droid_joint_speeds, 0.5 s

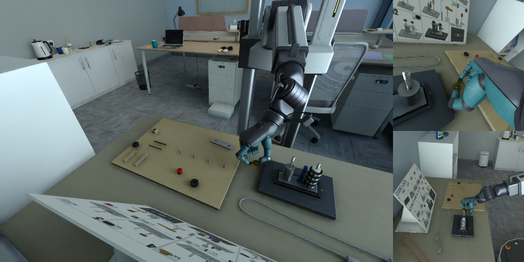R joints -11 72 35 -41 -45 87, 662 46 31, 24 12 -96, 65 -75 7, 14, tips 17 24 104, 17 72 105, 7 33 76, -8 30 69, -17 31 61. Torso joints 690. Base. Camera 1068 87 443, -70 -40 -59, -46 89 -6

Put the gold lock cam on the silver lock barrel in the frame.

[-0.15, 0.03, 0.067, -0.18, -0.67, 1.06, 1.00, 0.000, 0.000, 0.000, 0.000, 0.000, 0.000, 0.000, -0.001, -0.005, 0.000, 0.002, -0.002, 0.002, 0.000, -0.002, 0.000, 0.000, 0.000, 0.000]
